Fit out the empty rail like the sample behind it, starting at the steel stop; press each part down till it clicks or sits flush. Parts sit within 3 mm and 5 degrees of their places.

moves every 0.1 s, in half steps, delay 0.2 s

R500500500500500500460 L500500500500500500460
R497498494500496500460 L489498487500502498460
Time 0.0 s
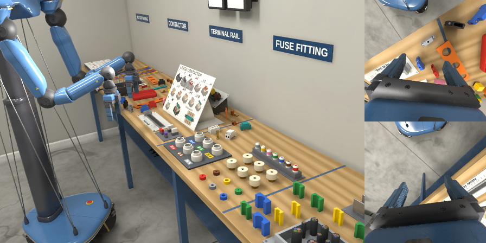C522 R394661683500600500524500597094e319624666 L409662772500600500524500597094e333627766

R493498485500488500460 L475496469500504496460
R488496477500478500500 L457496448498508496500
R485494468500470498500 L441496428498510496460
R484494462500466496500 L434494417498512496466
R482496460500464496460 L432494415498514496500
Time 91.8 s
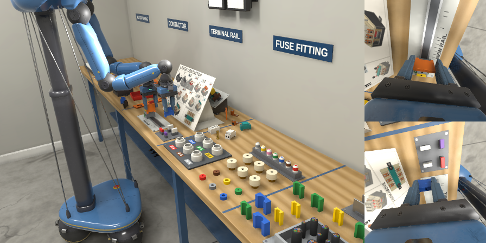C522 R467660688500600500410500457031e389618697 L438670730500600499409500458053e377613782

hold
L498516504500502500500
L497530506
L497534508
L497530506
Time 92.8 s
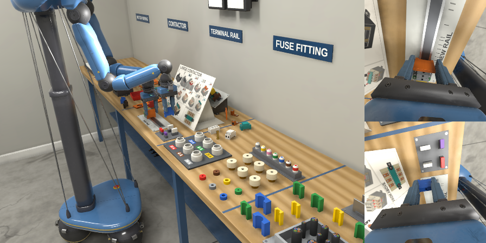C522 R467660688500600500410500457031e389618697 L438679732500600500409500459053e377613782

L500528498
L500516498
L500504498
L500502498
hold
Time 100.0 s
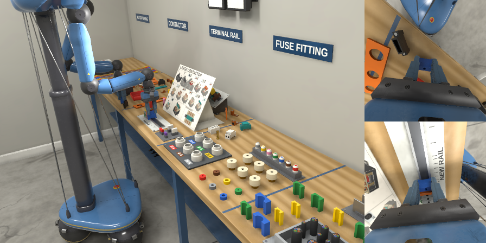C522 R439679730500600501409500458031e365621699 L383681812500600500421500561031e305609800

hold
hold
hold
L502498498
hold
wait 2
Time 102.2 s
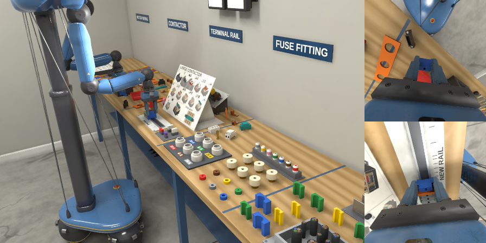C522 R438679730500600501409500458041e365621699 L387661807500600501416499554031e307610804

R509460491500500500479 L567494434498464500500
R531456469500494500500 L567500430498464500500
R555462447500490500500 L565500430498464500500
R571478437500488500500 L565500432500464500500
R579496431498486500500 L567500432500464500500
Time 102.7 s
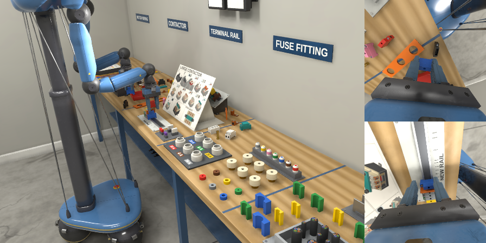C522 R445670724500600501411500455027e369621701 L404659790500600500403500525031e329618812

R581504430498484500500 L567500432498464500500
R579504431498484500500 L565498434498462498500
R577502433498486500500 L565498434498462498500
R573500435498486498500 L565500432498464500500
R559500448498488498500 L565498432500464500500
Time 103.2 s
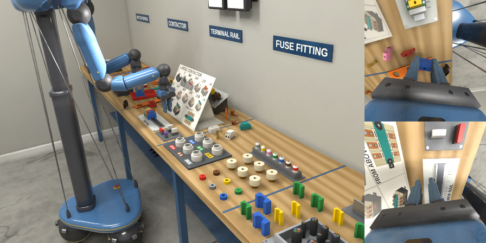C522 R467670705499600500418499442020e388618701 L422659771500600500401500489031e352621804

R542502464500492498500 L565498434500464500500
R522500482 L563498434498464498500
R505498494 L563498434498464498500
R500498500498500500500 L563498436500464500500
L560498438500466500500
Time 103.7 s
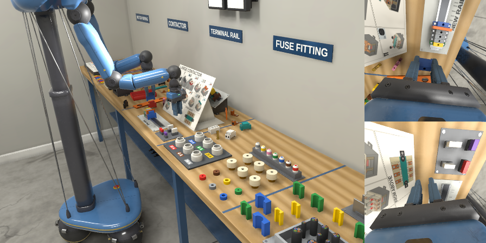C522 R477670696500600501422500437020e397616699 L441659752500600500410500456031e373616792

L549498449498474498500
L536498465498482498500
L518498484500490500500
hold
hold
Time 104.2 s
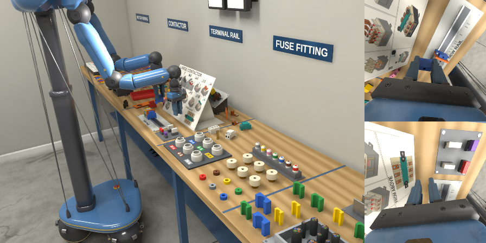C522 R478670696500600500422500437020e398616699 L453659741499600501422500437031e386610783

hold
L498500500
hold
hold
L498500500
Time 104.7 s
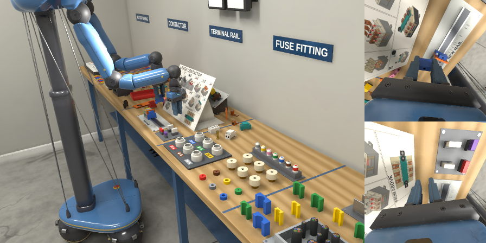C522 R477670696500600500422500437020e398616699 L452659741500600500422500437031e385610783

hold
L498500500
hold
hold
B499502495
B498506481
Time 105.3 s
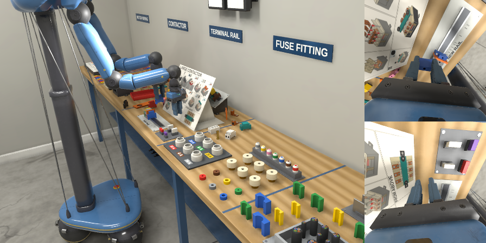C522 R477670696500600500422500437020e398616699 L452659741500600500422500437031e385610783

B496513464
L498498502 B494519450
B493521443
B493520444
R498498502 B494517454
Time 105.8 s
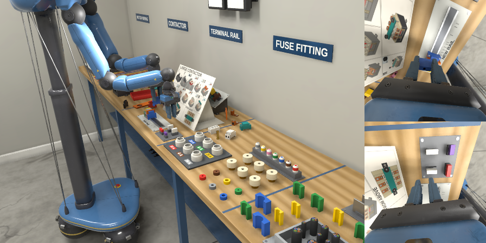C522 R462670682500600500413500451020e386616698 L445659730500600501413500451031e386610783

B496511469
B499504487
hold
hold
hold
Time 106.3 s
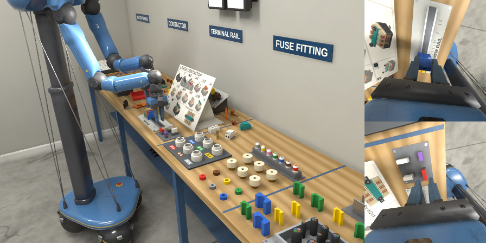C522 R455670676500600500409500458020e378616698 L441660725500600501409500458031e387610783

hold
hold
hold
hold
hold
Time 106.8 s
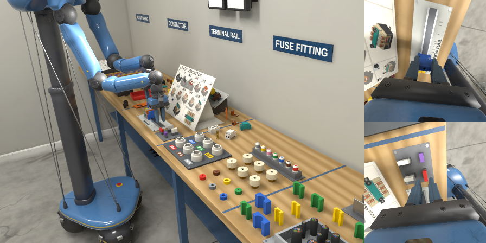C522 R454670676500600500409500458020e378616698 L441659725500600500409500458031e387610783

hold
L500522498
L498544500
L498548500
L500542500
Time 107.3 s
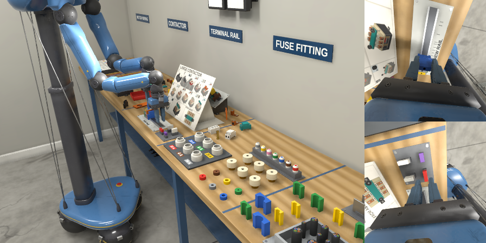C522 R455670676500600500409500458020e378616698 L441666725499600501409500458031e386610783

L500526500
hold
hold
L500498500
hold
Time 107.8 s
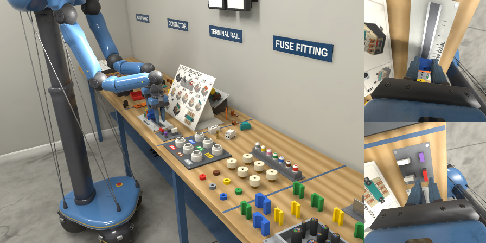C522 R455670676500600500409500458020e378616698 L441671725500600501409500458031e386610783

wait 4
L500498500
hold
L500498500
hold
hold
R500518500 L498514504
R500536500 L495530510502500500500
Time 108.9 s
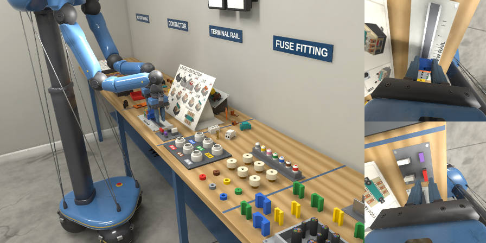C522 R455671676500600500409500458020e378616698 L441671725500600500409500458031e386610783

R498544500 L495534510
R498544500 L497530506
R500540500 L498524504
R500530500 L498518502
R500516500 L500516500
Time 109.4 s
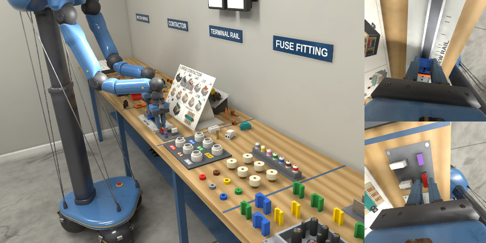C522 R455681676500600500409500458020e378616698 L440678727500600501409500458031e386610783

R500504500500500500480 L500518500
L500524500
L500528500
L500516500
R504504496 L502502500
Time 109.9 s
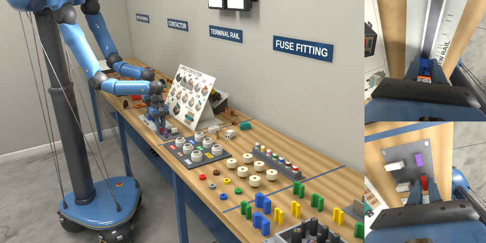C522 R454683676500600500409500458012e378615698 L440679727500600502409500458031e386610783

L502500500
hold
hold
hold
hold
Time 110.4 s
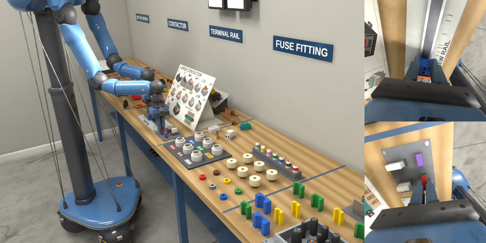C522 R454683676500600500409500458011e378616698 L440679727500600501409500458031e386610784

hold
L502500498500500500510
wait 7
R502500496 L500496500
R502484496 L500478498
R502462498 L502460502500502502500
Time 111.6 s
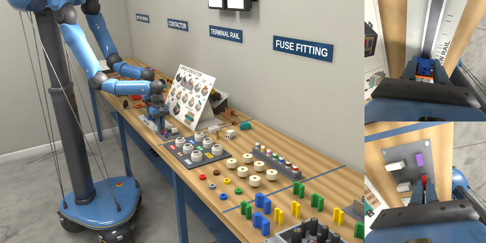C522 R454683676499600500409500458011e378616698 L440679727500600501409500458041e386610784

R500434502 L507450531500506502500
R495418512 L512452565500512500500
R486432543 L513470590500516500500
R477456572 L514488602502518500500
R473480590 L516496606502520500500
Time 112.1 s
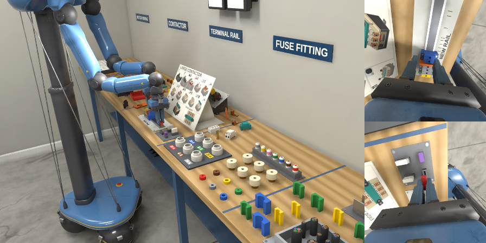C522 R453667680500600500409500458011e376616700 L443668739499600501406500466041e383614791

R471494594 L516498604500522500500
R471500592 L516500602500522500500
R471500592 L518500600500524500500
R471500592 L518500600502524500500
R471500594 L516500602502524500500
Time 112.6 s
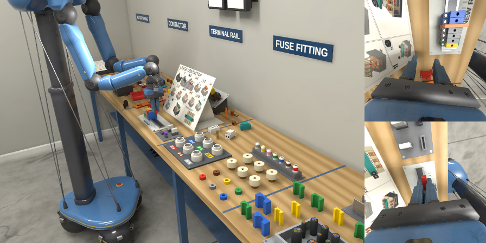C522 R445664705500600499409500458011e367619706 L447667768499600500401499486041e377618804

R471500594 L518502602500526500500
R471502592 L518504602500526500500
R473508590 L518502602502526498500
R476514582 L518502602502528498500
R483526553 L518502600502528500500
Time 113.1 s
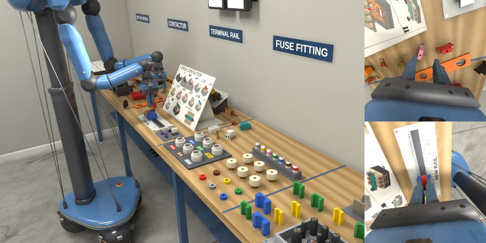C522 R437665731500600499409500458011e362620710 L452668797500600500401500511041e374619811

R492532521 L520502600502528500500
R499522506 L520504600500528500500
L520504600500528500500
L520504600502528500500
L522504601502528500500
